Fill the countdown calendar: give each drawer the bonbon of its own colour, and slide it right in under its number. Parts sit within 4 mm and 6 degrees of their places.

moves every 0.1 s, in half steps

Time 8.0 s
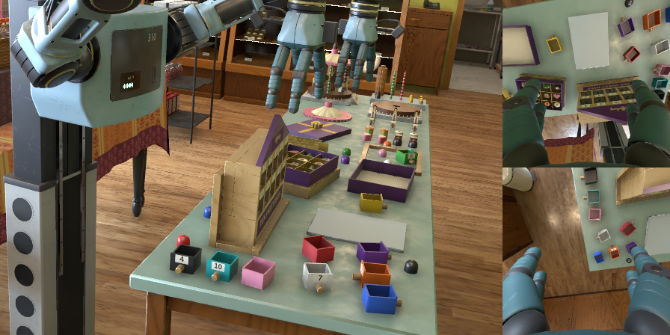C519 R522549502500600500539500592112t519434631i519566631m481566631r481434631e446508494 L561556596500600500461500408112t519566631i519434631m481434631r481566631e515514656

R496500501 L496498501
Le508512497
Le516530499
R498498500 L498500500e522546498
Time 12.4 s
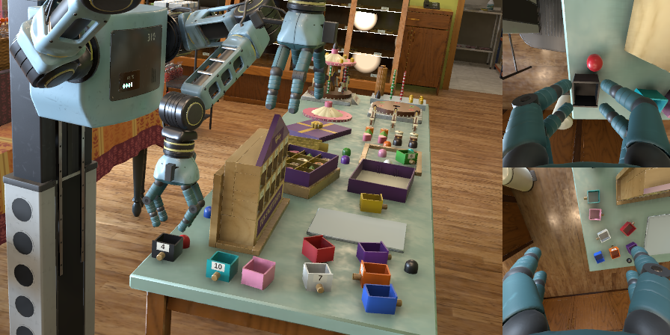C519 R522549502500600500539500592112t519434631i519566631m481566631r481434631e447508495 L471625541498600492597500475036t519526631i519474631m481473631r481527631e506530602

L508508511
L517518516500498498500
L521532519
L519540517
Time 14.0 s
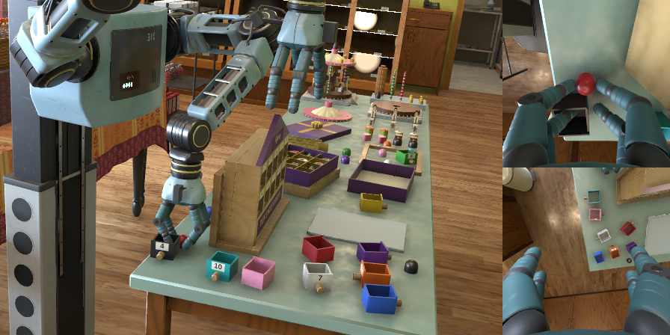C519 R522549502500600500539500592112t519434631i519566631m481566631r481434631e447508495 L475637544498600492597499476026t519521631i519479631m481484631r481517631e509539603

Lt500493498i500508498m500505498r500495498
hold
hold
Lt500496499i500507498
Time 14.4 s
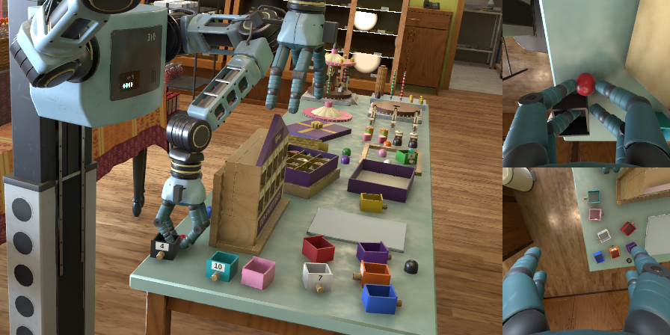C519 R522549502500600500539500592112t519434631i519566631m481566631r481434631e447508495 L475637544498600492597500476021t519518631i519481631m481488629r481513629e509539603

hold
L498498502
hold
L498496502
L498486502
L498474500
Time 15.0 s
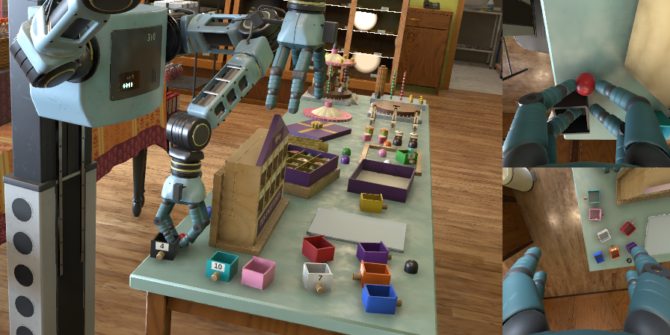C519 R522549502500600500539500592112t519434631i519566631m481566631r481434631e447508495 L475635544498600492597499476021t519518631i519481631m481488629r481513629e509538603

L496454488498496500500
L492436477500492500500
L484420476500484500500
L475416484500480500500
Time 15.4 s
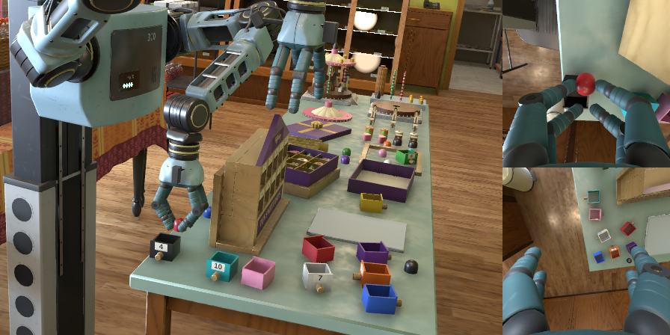C519 R522549502500600500539500592112t519434631i519566631m481566631r481434631e447508495 L473624540499600491598499482021t519518631i519481631m481488629r481513629e508534603

L460434488500478500500
L450456490500478500500
L468462489500476500500
L505452491500474502500
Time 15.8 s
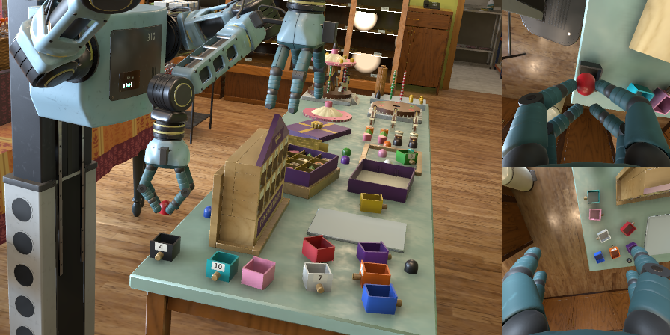C519 R522549502500600500539500592112t519434631i519566631m481566631r481434631e447508495 L467615538500600492600499496021t519518631i519481631m481488629r481513629e504529601

L554434493498464502500
L590420495498454500500
L613410498500448500500
L621406499500446500500
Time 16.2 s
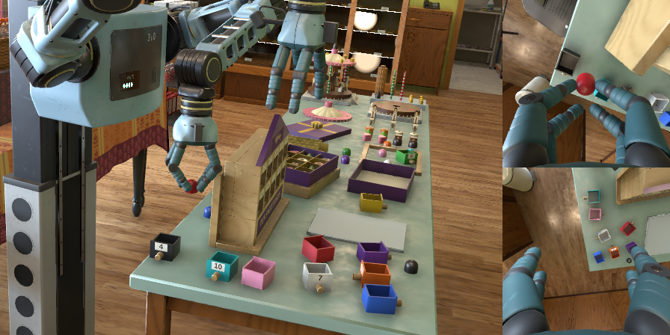C519 R522549502500600500539500592112t519434631i519566631m481566631r481434631e447508495 L483601537502600491597500523021t519518631i519481631m481488629r481513629e508523608

L621406499500448500500
L619408499500450500500
L607418499500458498500
L591430499500468498500
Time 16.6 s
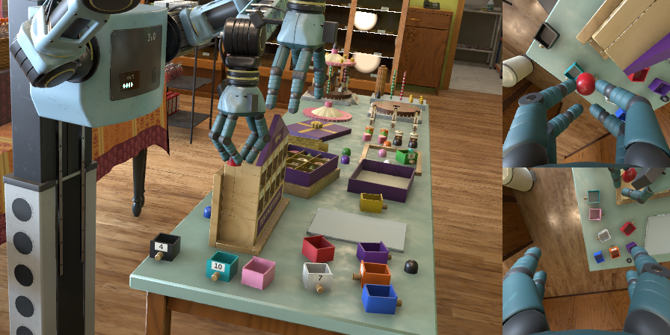C519 R522549502500600500539500592112t519434631i519566631m481566631r481434631e446508494 L503586536504600492587501550021t519518631i519481631m481488629r481513629e510519615

L565448502500480498500
L543466501500488498500
L521482503
hold
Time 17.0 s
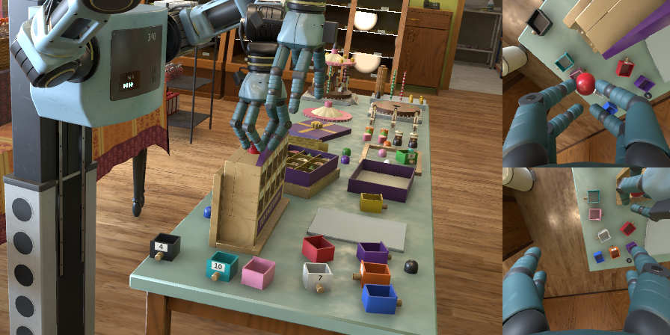C519 R522549502500600500539500592112t519434631i519566631m481566631r481434631e446508494 L511580536505600492583500556021t519518631i519481631m481488629r481513629e510517616

hold
L498500502500500500500
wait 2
B501501500
B505507496
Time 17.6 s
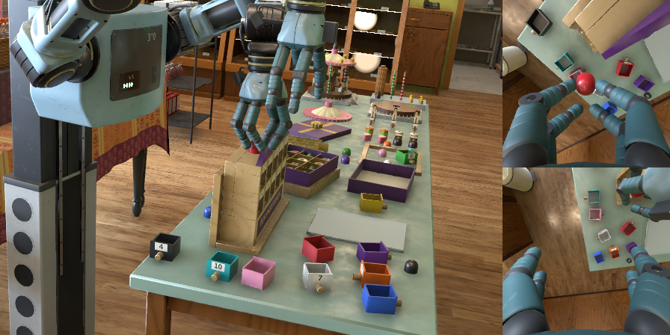C519 R522549502500600500539500592112t519434631i519566631m481566631r481434631e447508495 L511580536505600493583500556021t519518631i519481631m481488629r481513629e510517616

B512519490
B520532483
B526542479
B529546477
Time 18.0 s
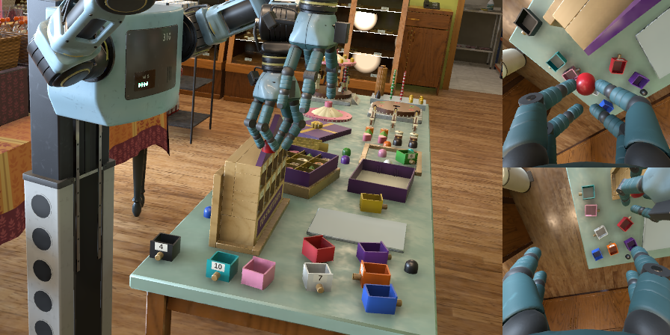C519 R529549505500600500543500590112t519434631i519566631m481566631r481434631e455508502 L520580540505600492585500552021t519518631i519481631m481488629r481513629e523518621

B529546477
B526541479
B520531484
B511518491
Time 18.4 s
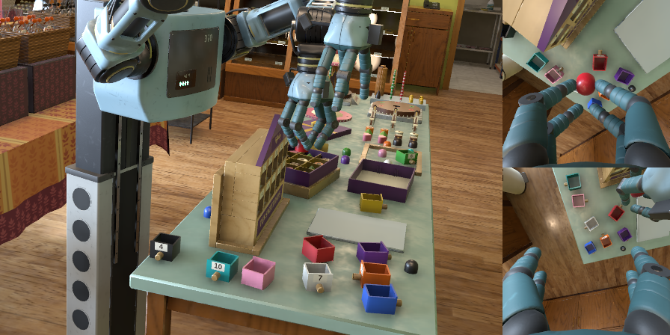C519 R542549511500600500549500587112t519434631i519566631m481566631r481434631e465508511 L535580546504600492588501547021t519518631i519481631m481488629r481513629e541517625

hold
hold
hold
hold
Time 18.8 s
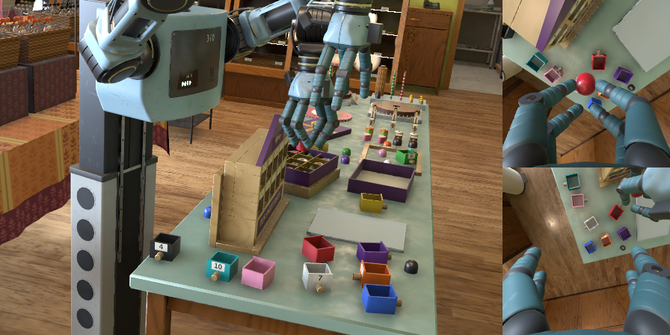C519 R541549511500600500549500587112t519434631i519566631m481566631r481434631e466508512 L534580546504600492589500547021t519518631i519481631m481488629r481513629e543517626

hold
hold
hold
hold
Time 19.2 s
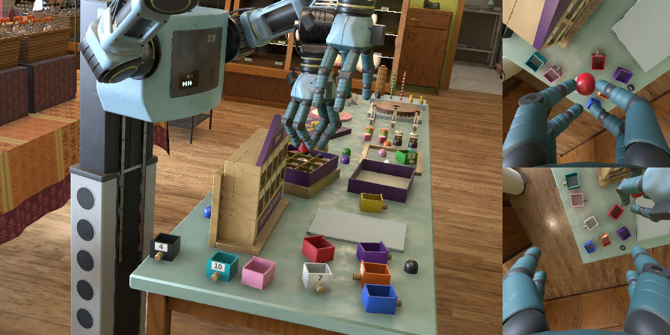C519 R542549511500600500549500587112t519434631i519566631m481566631r481434631e466508512 L535580546504600492588500547021t519518631i519481631m481488629r481513629e543517626

hold
hold
hold
hold
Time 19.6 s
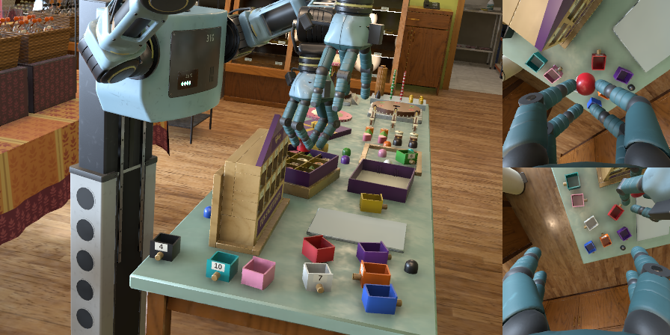C519 R542549511500600500549500587112t519434631i519566631m481566631r481434631e466508512 L535580546504600492589500547021t519518631i519481631m481488629r481513629e543517626

R485508496 L500510512
R467518485 L500524522
R436536466 L501544532
R411550452 L504560536
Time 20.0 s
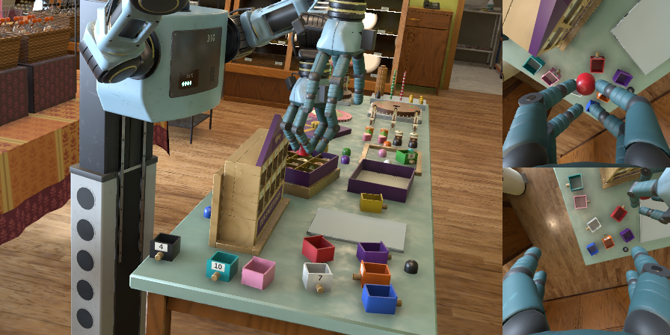C519 R537552508500600500549500587112t519434631i519566631m481566631r481434631e461509508 L535584548504600492589500547021t519518631i519481631m481488629r481513629e545518628

R404556447 L509572533
R409554452 L514576524
R432542467 L520580511
R454528479 L526582500
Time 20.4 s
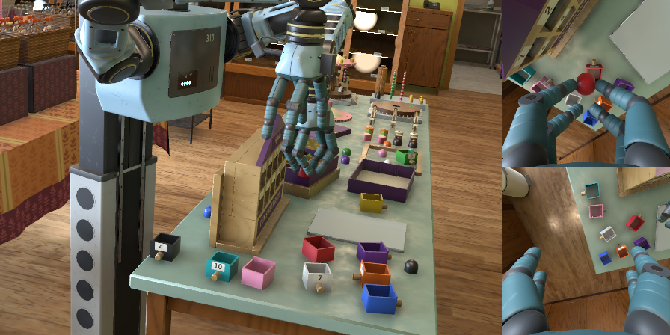C519 R521562499501600500549500587112t519434631i519566631m481566631r481434631e445514499 L537597552504600492588500547021t519518631i519481631m481488629r481513629e548523630

R478512491 L532588487
R491504497 L538590474
L539584465
L536572462
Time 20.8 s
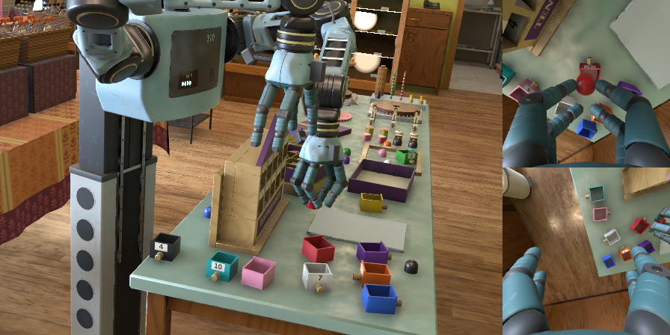C519 R519564498500600500549500587112t519434631i519566631m481566631r481434631e442515498 L544613548504600493588500547021t519518631i519481631m481488629r481513629e548533625

L527552469
L517534479
L509516491
hold
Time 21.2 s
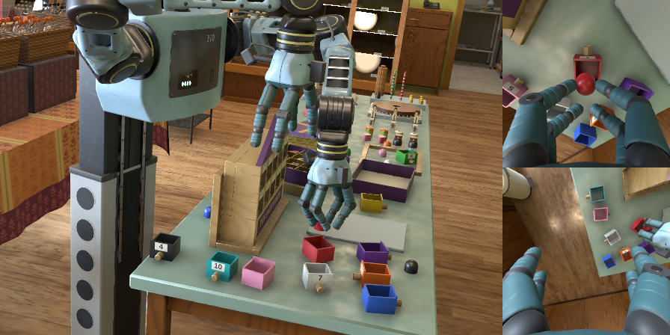C519 R519564497500600500549500587112t519434631i519566631m481566631r481434631e442515498 L548621543504600493589500547021t519518631i519481631m481488629r481513629e547539620

hold
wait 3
R497498505
R497496507
hold
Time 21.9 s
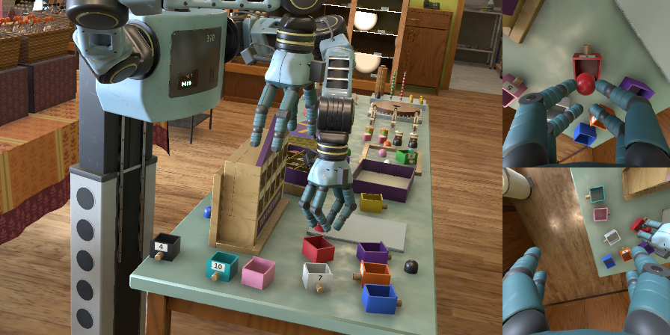C519 R519564498500600500549500587112t519434631i519566631m481566631r481434631e442515498 L548621543504600492588500547021t519518631i519481631m481488629r481513629e547539620

hold
hold
L501512506
L502524510
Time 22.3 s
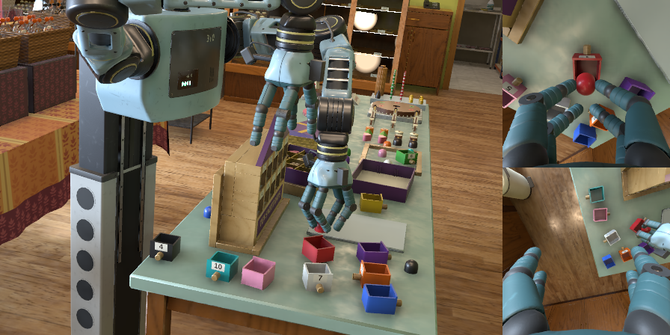C519 R519563498500600500549500587112t519434631i519566631m481566631r481434631e442515498 L548622543504600492588500547021t519518631i519481631m481488629r481513629e547540620

L502534510500502500500
L500538510
L499532506
L499526504500500500500t500497499i500506498
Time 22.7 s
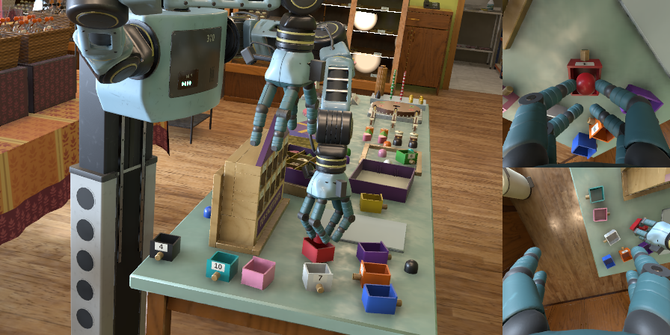C519 R519564498500600500549500587112t519434631i519566631m481566631r481434631e442515498 L548628544504600492589500546021t519518631i519481631m481488629r481513629e547543620

L498514502t500499500i500502500
L499508504t500501500i500499500m500499500r500501500
Lt500503500i500497500m500496500r500504500
Lt500505500i500495500m500494500r500506500
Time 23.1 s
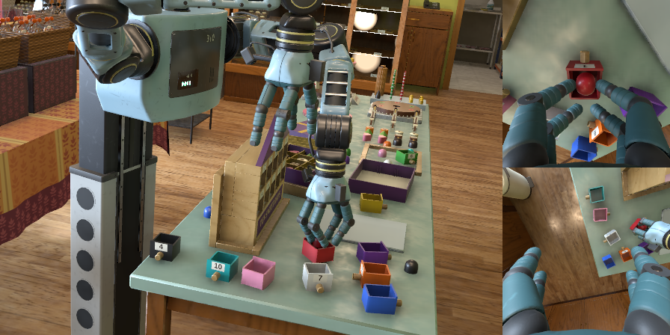C519 R519563498500600500549500587112t519434631i519566631m481566631r481434631e442515498 L548630545504600492589500546025t519520631i519479631m481487629r481514629e547544619

Lt500514500i500486500m500482502r500517502
Lt500512500i500489500m500483502r500516502
L498492502m500486502r500514502
L499488504498500500500m500492501
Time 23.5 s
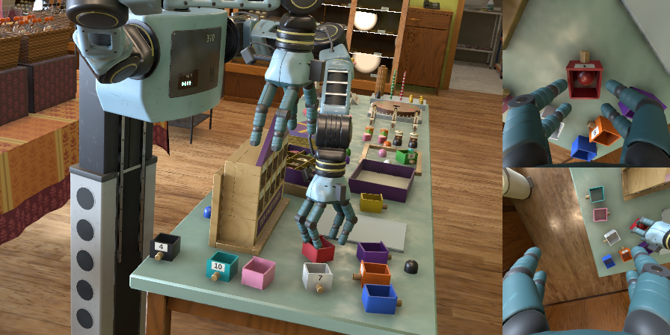C519 R519564498500600500549500587112t519434631i519566631m481566631r481434631e442515498 L548629545504600492589500546048t519532631i519468631m481470631r481530631e547544619

L492484515489500494500r500504500
L485486531478500487500
L478494540473500486500
L475502543474500488500m500499500
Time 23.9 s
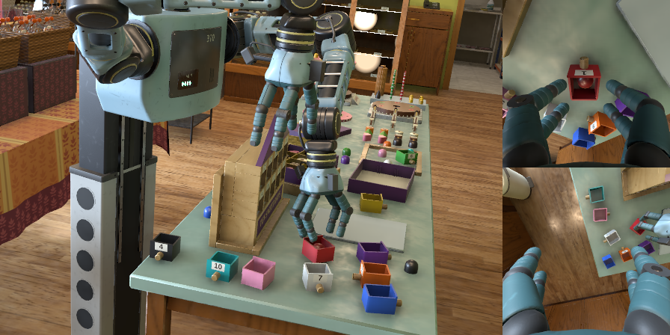C519 R519563498500600500549500587112t519434631i519566631m481566631r481434631e442515498 L546628549511597480589499546049t519533631i519467631m481468631r481533631e550538625

L480504530
L488502516491500497500
hold
hold
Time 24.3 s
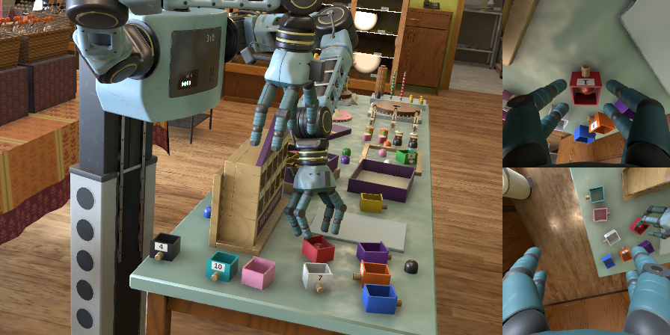C519 R519564498500600500549500587112t519434631i519566631m481566631r481434631e442515498 L544628551513596475589500546049t519533631i519467631m481467631r481533631e551535629

hold
L492512515e500498502
L486526529
L485536531e507518507
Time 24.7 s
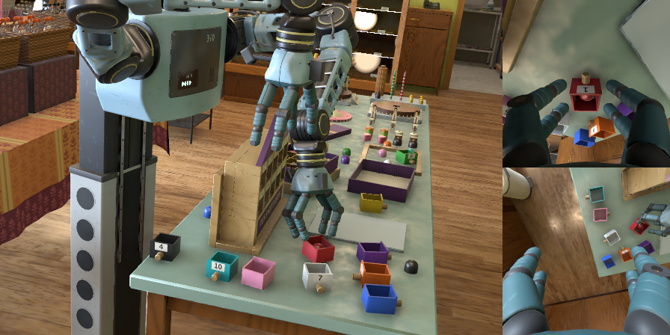C519 R519563498500600500549500587112t519434631i519566631m481566631r481434631e442515498 L543631554513596475589500546049t519533631i519467631m481467631r481533631e551534629

L486540527t500495500i500505500m500505500r500495500e512536510
L492530515e512538510
Lt500495500i500505500m500505500r500495500e510532511
Lt500495500i500505500m500501500r500499500
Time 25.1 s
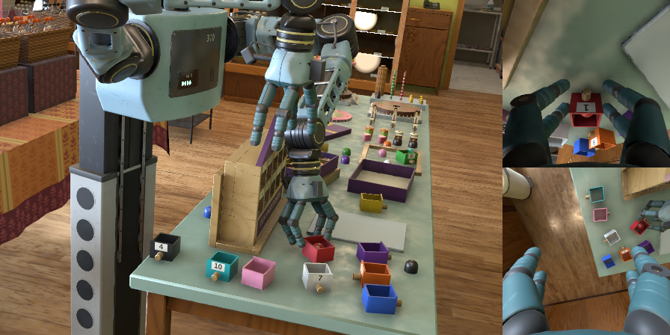C519 R519564498500600500549500587112t519434631i519566631m481566631r481434631e442515498 L542636556513596475589500546040t519528631i519472631m481470631r481530631e553540631

Lt500495500i500505500r500501500
Lt500499500i500501500m500502499r500498500
Lt500495498i500510497m500513497r500488497
Lt500488496i500521493m500525493r500475493
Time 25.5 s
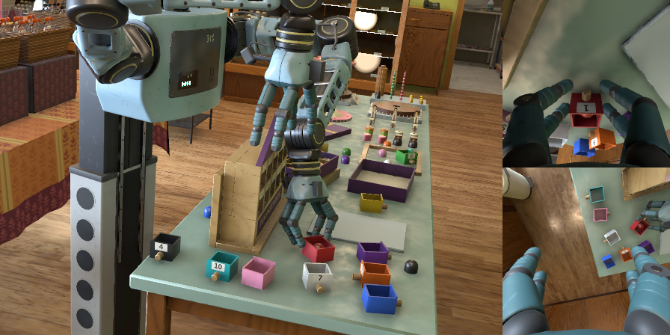C519 R519564498500600500549500587112t519434631i519566631m481566631r481434631e442515498 L542636556513596475589500546029t519523630i519478630m481471631r481529631e554541631

Lt500481493i500530487m500534487r500466487
L499490504496500499500t500486495i500522490m500532488r500468488
L499478504495502497500t500496499i500507497m500527491r500473491e507496515
L501458504504512497500t500513505i500479508m500506500r500494500
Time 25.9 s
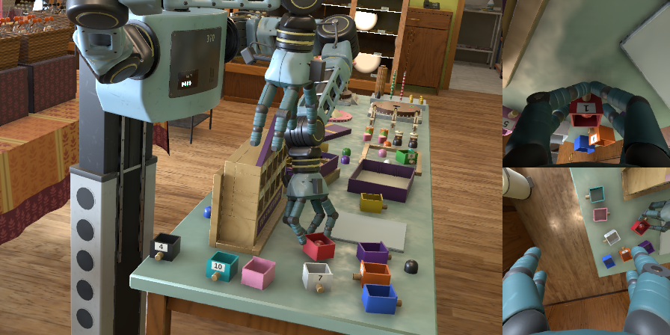C519 R519564498500600500549500587112t519434631i519566631m481566631r481434631e442515498 L542634556514595473589500545000t519511626i519497623m481472631r481528631e554540632

L501444508516528499500t500513505r500493500
L503444516522556498500t500511504i500482507m500508500r500492500
L503454528520582499500m500510500r500490500
L503468534512598498500m500511499r500489499
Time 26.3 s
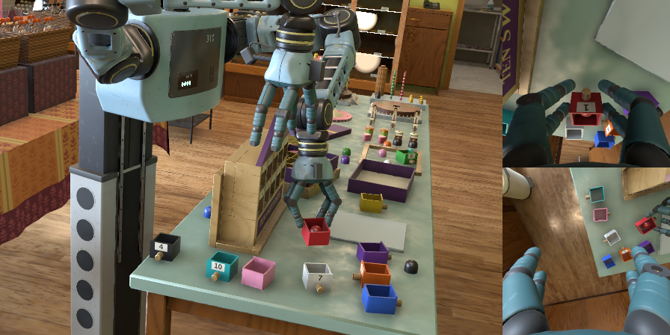C519 R518564498500600500549500587112t519434631i519566631m481566631r481434631e442515498 L542625559507598481599495511029t519523631i519478631m481471633r481529632e555536635

L504476538506604499500m500512498r500488498
L506482538502606500500m500513497r500487497
L506486536500608500500m500514497r500486497
L505486534500608500500m500515496r500485496
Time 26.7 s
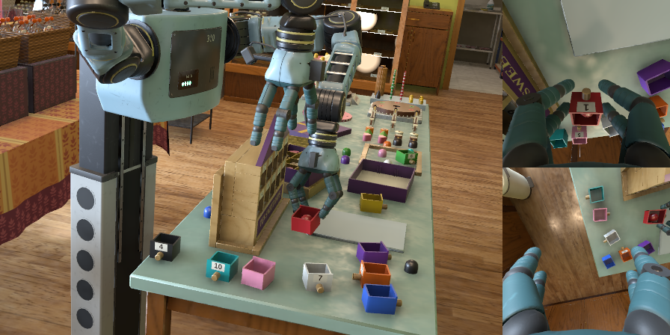C519 R519563498500600500549500587112t519434631i519566631m481566631r481434631e442515498 L543622565494598482586495449030t519523631i519477631m481471633r481529633e558537644

L503486534500608500500m500516496r500484496
L503486534500606500500m500517495r500483496
L504486536498606500500m500518495r500482495
L502486536498606500500m500519494r500481495e503504516
